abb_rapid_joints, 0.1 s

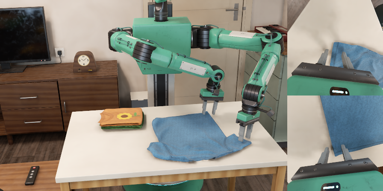R joints 96 -20 -110 81 99 -76 90, 414 227 805, 1 -12 -99, 15 -98 12, 42. L joints 97 48 -116 83 100 -63 73, 674 342 803, 7 -10 -99, 65 -75 12, 46. Torso joints 554. Base. Camera 2009 -78 1586, -92 -2 -39, 0 100 -3
T_ROB_R: MoveAbsJ [95.8,-20.0,-110.4,81.2,99.3,-75.8,89.6], vmax, fine, tool0;
T_ROB_R: g_MoveTo 41.9;
T_ROB_L: MoveAbsJ [97.1,47.5,-116.5,83.0,100.4,-62.8,72.9], vmax, fine, tool0;
T_ROB_L: g_MoveTo 45.6;
Set_torso [554.1];
Set_base [0.0,0.0,0.0];

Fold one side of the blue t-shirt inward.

T_ROB_R: MoveAbsJ [95.6,-19.9,-110.6,81.3,99.1,-75.7,89.7], vmax, fine, tool0;
T_ROB_L: MoveAbsJ [96.8,47.5,-116.5,82.9,100.3,-62.6,73.0], vmax, fine, tool0;
Set_base [-0.1,0.1,0.0];
